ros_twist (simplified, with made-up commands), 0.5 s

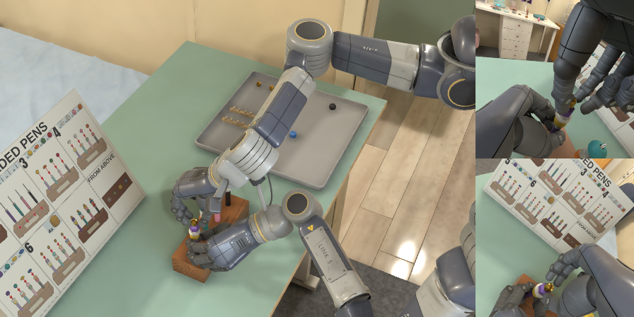R 574 12 155, 0 -1 -100, 96 -29 0, 16, tips 15 31 125, 24 63 125, 6 62 125, -10 40 66, -21 39 59. L 577 15 86, 73 -37 -57, -45 -89 0, 4, tips 16 -37 124, 21 -54 124, 4 -58 125, -12 -51 121, -27 -53 109. Base. Camera 393 808 1111, 9 -71 -70, -99 -12 0

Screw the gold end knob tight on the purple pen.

right_twist: {linear: {x: -0.002, y: -0.002, z: -0.001}, angular: {x: 0.00, y: 0.01, z: 1.76}}
right_gripper: {position: 0.016}
right_thumb: {thumb_x: 0.000, thumb_y: 0.000, thumb_z: 0.000}
right_index: {index_x: -0.002, index_y: -0.002, index_z: 0.000}
right_middle: {middle_x: 0.000, middle_y: 0.000, middle_z: 0.000}
right_ring: {ring_x: 0.000, ring_y: 0.000, ring_z: 0.000}
right_little: {little_x: 0.000, little_y: 0.000, little_z: 0.000}
left_twist: {linear: {x: 0.000, y: -0.001, z: 0.000}, angular: {x: 0.00, y: 0.00, z: 0.00}}
left_gripper: {position: 0.000}
left_thumb: {thumb_x: 0.000, thumb_y: 0.000, thumb_z: 0.000}
left_index: {index_x: 0.000, index_y: 0.000, index_z: 0.000}
left_middle: {middle_x: 0.000, middle_y: 0.000, middle_z: 0.000}
left_ring: {ring_x: 0.000, ring_y: 0.000, ring_z: 0.000}
left_little: {little_x: 0.000, little_y: 0.000, little_z: 0.000}
cmd_vel: {linear: {x: 0.000, y: 0.000}, angular: {z: 0.000}}
